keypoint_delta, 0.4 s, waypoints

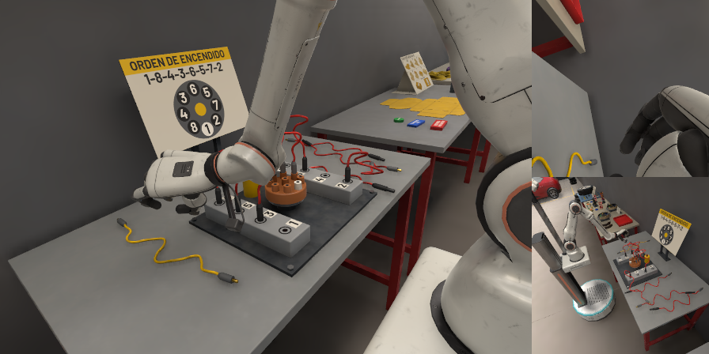R -251 358 628, -37 74 56, -92 -36 -13, 15, tips 24 41 155, 24 93 157, 9 62 105, -14 57 94, -30 56 85. Base. Camera 1328, -3 43 90, 100 7 0

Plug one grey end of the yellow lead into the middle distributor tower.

R511486496472527422484530409t500500500i500500500m500500500l500500500 B500500500
